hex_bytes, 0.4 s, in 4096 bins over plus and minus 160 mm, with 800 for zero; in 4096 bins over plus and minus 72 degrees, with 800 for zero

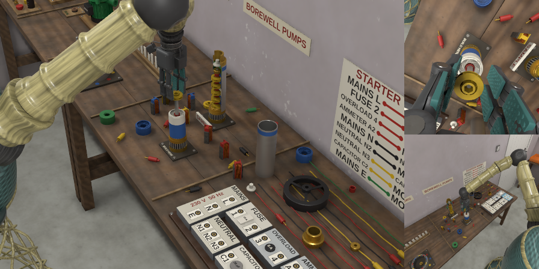R -96 1021 1619, 0 100 0, 71 0 70, 38. Base. Camera 1248, 0 59 80, 100 1 0

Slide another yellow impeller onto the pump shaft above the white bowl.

7FF802973800800800BE9800800800
